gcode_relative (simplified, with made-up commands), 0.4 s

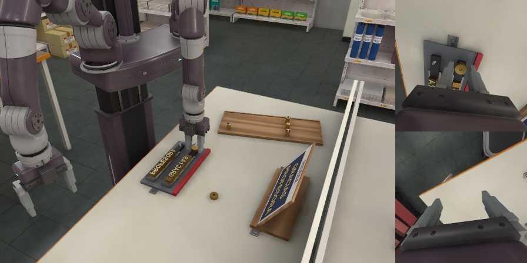R 293 -521 173, -1 1 -100, 0 100 1, 94. L 284 -15 37, 0 1 -100, 95 32 0, 35. Base. Camera 945 -686 751, -57 59 -57, 73 69 -2

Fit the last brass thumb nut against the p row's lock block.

T1 G91 G1 X0.3 Y0.3 Z0.1
T2 G91 G1 X0.1 Y-0.3 Z12.8 A-0.5 B-0.1 C0.1 S34.7
